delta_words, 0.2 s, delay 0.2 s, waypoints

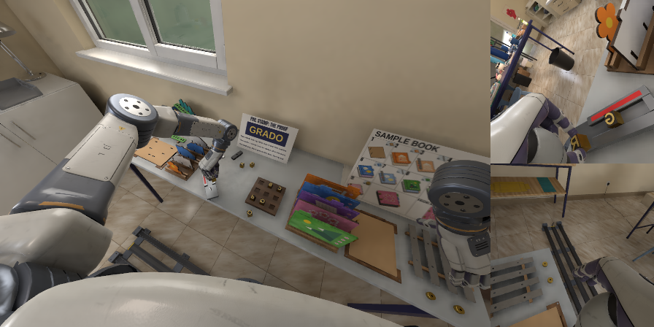R 466 418 97, 31 92 25, 34 14 -93, 96, tips 15 -12 123, 21 106 124, 4 106 125, -13 107 122, -28 104 102. L -146 597 421, 14 96 -22, 85 0 52, 7, tips 15 -31 125, 15 -62 126, 7 -45 63, -10 -43 56, -22 -41 51. Base. Head 10 50. Camera 1425, 0 77 64, 100 0 0

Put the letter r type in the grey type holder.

R right 0 L left 27 down 13 away 20 cw 13 close 7t501491498i502509497m500500500r500500500l501501501 B500500500 E499500
